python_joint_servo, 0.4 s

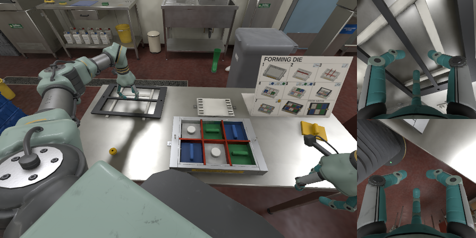R joints 114 49 -115 131 -109 89 -66, 373 -216 170, 0 0 -100, 47 -88 0, 48, tips 0 -32 146, 28 16 147, -28 16 147. L joints 70 63 -75 56 -127 100 -13, 496 596 52, 0 0 -100, 91 42 0, 55, tips 0 36 147, 31 -18 146, -31 -18 147. Torso joints 440. Base. Head 31 50. Camera 92 41 591, 55 33 -77, 51 -86 0
right.servo_j([1.985, 0.855, -2.014, 2.294, -1.906, 1.552, -1.153])
right.gripper.move(0.048)
right.move_thumb(0.000, -0.032, 0.146)
right.move_index(0.028, 0.016, 0.147)
right.move_middle(-0.028, 0.016, 0.147)
left.servo_j([1.227, 1.100, -1.307, 0.980, -2.210, 1.742, -0.234])
left.gripper.move(0.055)
left.move_thumb(0.000, 0.036, 0.147)
left.move_index(0.031, -0.018, 0.146)
left.move_middle(-0.031, -0.018, 0.147)
torso.move(0.440)
base.move(0.000, 0.000, 0.000)
head.move(0.538, 0.868)

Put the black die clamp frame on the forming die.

right.move_index(0.027, 0.016, 0.146)
left.servo_j([1.174, 1.082, -1.292, 0.951, -2.187, 1.682, -0.220])
left.gripper.move(0.060)
left.move_thumb(0.000, 0.038, 0.147)
left.move_index(0.033, -0.019, 0.146)
left.move_middle(-0.033, -0.019, 0.146)
head.move(0.536, 0.868)
